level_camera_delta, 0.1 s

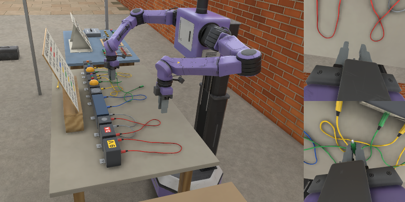R -221 691 1572, 1 100 0, -71 1 70, 11. L 81 622 1086, 0 100 0, -30 0 95, 30. Base. Camera 1569, 2 47 88, 100 -5 0

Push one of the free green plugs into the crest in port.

R468511496501545501489 L500500500 B500500500
